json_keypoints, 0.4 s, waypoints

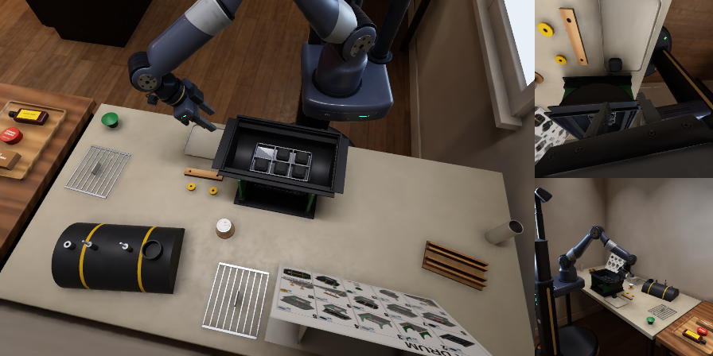R 268 -385 940, -10 52 -85, -98 -18 0, 49. Base. Camera 818 -218 1630, -47 0 -88, -3 100 1
{"arm": {"points": [279.8, -447.9, 1041.2, 302.2, -378.6, 939.8, 234.0, -391.3, 939.7]}, "base": [0.0, 0.0, 0.000]}

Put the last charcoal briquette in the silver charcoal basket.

{"arm": {"points": [255.2, -437.5, 937.0, 300.3, -380.4, 835.4, 231.9, -368.7, 835.3]}, "base": [0.1, 0.1, 0.000]}
